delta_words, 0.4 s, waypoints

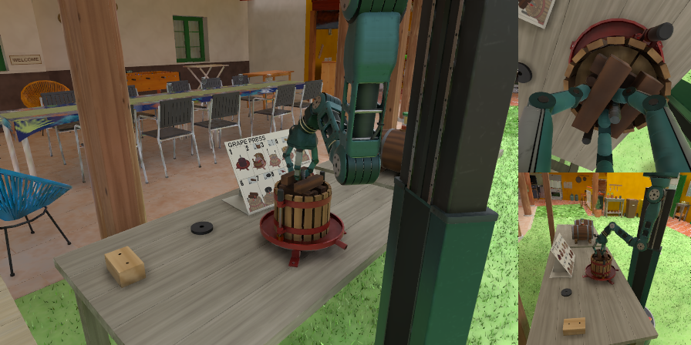R 123 384 1058, -7 100 7, 69 10 -71, 31, tips 0 -31 153, 16 9 152, -18 10 152. Base. Camera 619, 0 34 94, 100 1 0

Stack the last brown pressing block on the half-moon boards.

R down 14 away 1 tipaway 0 close 15t500507497i498496499m501496499 B500500500
